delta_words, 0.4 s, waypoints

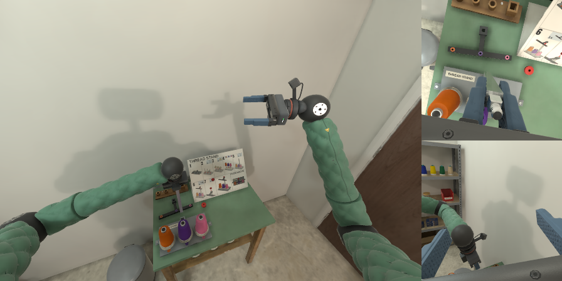R 127 174 472, -99 7 15, 12 -32 94, 110. L -175 594 478, -10 95 30, 95 0 33, 16. Camera 886, 0 54 84, 100 0 0

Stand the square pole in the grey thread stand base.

R right 0 L right 8 down 14 near 30 tipaway 0 close 16
